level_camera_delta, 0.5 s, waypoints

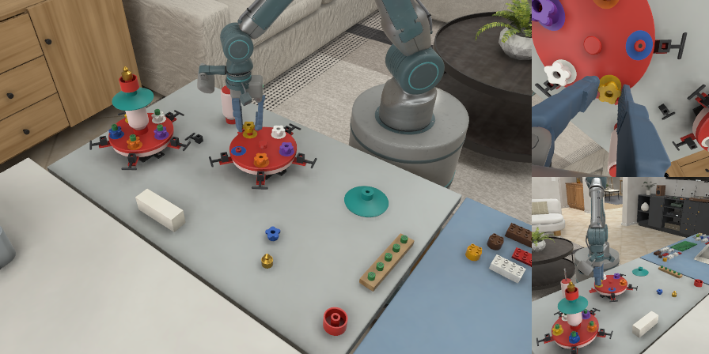R -89 797 1100, 0 100 0, -100 0 3, 34. Base. Camera 1640, -2 67 74, 100 3 0

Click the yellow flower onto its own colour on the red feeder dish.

R502508500500500500466 B500500500
